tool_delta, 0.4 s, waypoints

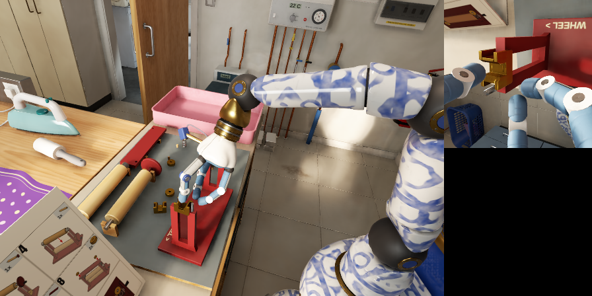R -19 433 393, -35 85 -40, 68 52 52, 27, tips 0 -42 147, 10 6 146, -10 5 147. Base. Camera 621, 5 60 80, 100 -8 0

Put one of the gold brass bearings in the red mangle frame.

R502506508500501501501i500500500m500500500 B500500500
